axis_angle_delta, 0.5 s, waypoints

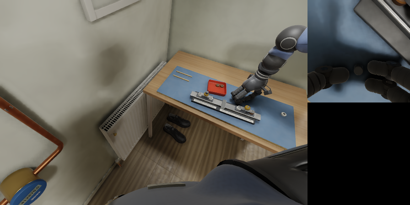R 474 -639 16, 0 0 -100, 7 100 0, 26, tips 0 -26 159, 15 23 160, -15 21 160. Base. Camera 138 -16 607, 60 -17 -78, -26 -96 1

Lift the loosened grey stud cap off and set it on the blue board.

position: 0.0 0.0 1.2; rotation: 0.46 0.66 0.60 0.2; gripper: 2.7; thumb: 0.0 0.1 0.0; index: 0.0 0.1 0.0; middle: 0.0 0.4 0.0
base: 0.0 0.0 0.0
